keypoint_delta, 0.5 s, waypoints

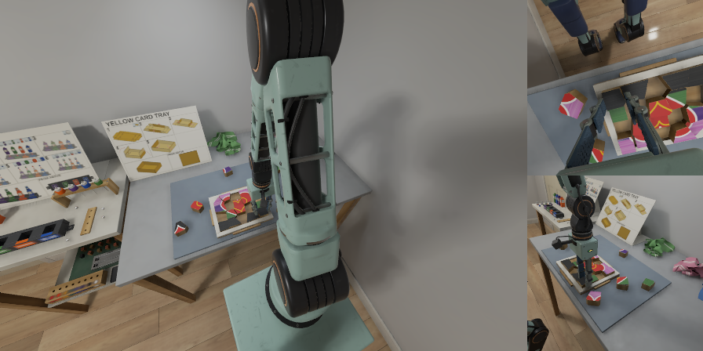R -8 653 387, 0 100 0, -94 0 -35, 41. Base. Camera 705, 0 75 66, 100 0 0

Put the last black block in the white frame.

R500500500510500502491500496 B500500500
